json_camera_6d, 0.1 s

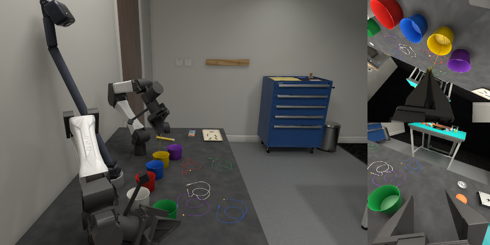R -36 256 641, 85 34 41, 45 -4 -89, 75. L -120 51 1124, 51 86 -7, 13 1 99, 3. Camera 557, 0 -95 -31
{"right": {"position": [-0.036, 0.256, 0.641], "rotation": [0.290, -0.939, 0.183, 0.449, -0.035, -0.893], "gripper": 0.075}, "left": {"position": [-0.120, 0.051, 1.124], "rotation": [-0.852, 0.512, 0.112, 0.134, 0.006, 0.991], "gripper": 0.003}}

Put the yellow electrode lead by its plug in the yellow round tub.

{"right": {"position": [-0.036, 0.256, 0.641], "rotation": [0.290, -0.939, 0.183, 0.449, -0.035, -0.893], "gripper": 0.075}, "left": {"position": [-0.117, 0.082, 1.134], "rotation": [-0.886, 0.450, 0.108, 0.097, -0.048, 0.994], "gripper": 0.000}}
